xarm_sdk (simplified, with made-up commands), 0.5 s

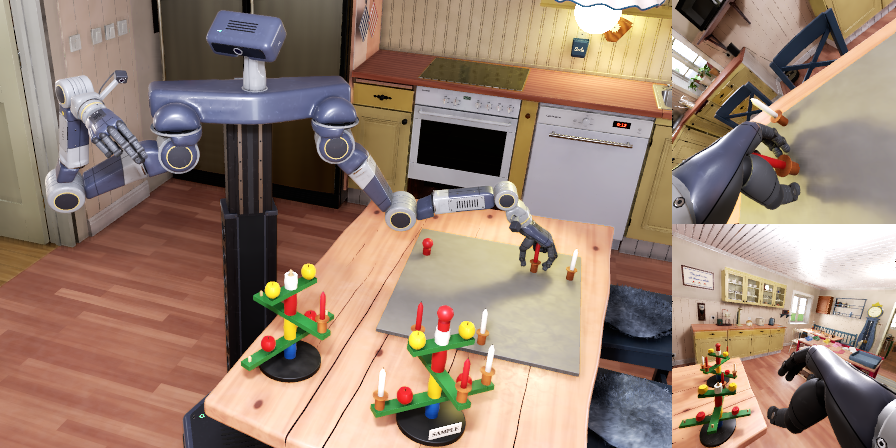R 339 -301 473, 35 57 -74, 91 0 42, 46, tips 15 16 125, 23 77 126, 6 78 126, -10 40 66, -21 39 59. L 270 785 38, -6 4 -100, -42 -91 -1, 45, tips 15 -16 125, 24 -77 126, 6 -77 125, -10 -40 66, -21 -39 60. Base. Camera 1809 -273 1063, -85 25 -46, 26 97 4
right.set_servo_cartesian([339.0, -301.3, 473.1, 150.3, -31.4, 106.5])
right.set_gripper_position(408)
right.move_thumb(15.1, 16.4, 124.7)
right.move_index(23.4, 77.3, 125.6)
right.move_middle(6.2, 77.7, 125.7)
right.move_ring(-9.8, 40.3, 65.9)
right.move_little(-21.2, 38.9, 59.3)
left.set_servo_cartesian([269.9, 784.7, 38.4, -179.5, 4.1, -24.8])
left.set_gripper_position(402)
left.move_thumb(14.6, -16.4, 124.6)
left.move_index(23.6, -76.8, 125.7)
left.move_middle(6.1, -76.7, 125.3)
left.move_ring(-9.7, -40.5, 66.1)
left.move_little(-21.5, -38.7, 59.9)
base.move(0.0, 0.0, 0.0)

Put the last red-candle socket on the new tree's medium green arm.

right.set_servo_cartesian([339.2, -301.1, 473.1, 150.3, -31.5, 106.6])
right.set_gripper_position(409)
right.move_thumb(15.2, 16.2, 124.7)
right.move_middle(6.2, 77.3, 125.7)
right.move_ring(-9.9, 40.8, 65.4)
right.move_little(-21.0, 39.6, 58.5)
left.set_servo_cartesian([270.0, 784.6, 38.7, -179.5, 4.1, -24.7])
left.set_gripper_position(108)
left.move_thumb(14.6, -32.4, 124.7)
left.move_index(23.7, -58.7, 125.9)
left.move_middle(6.1, -60.9, 125.5)
left.move_ring(-9.8, -40.5, 65.5)
left.move_little(-21.3, -38.6, 60.0)
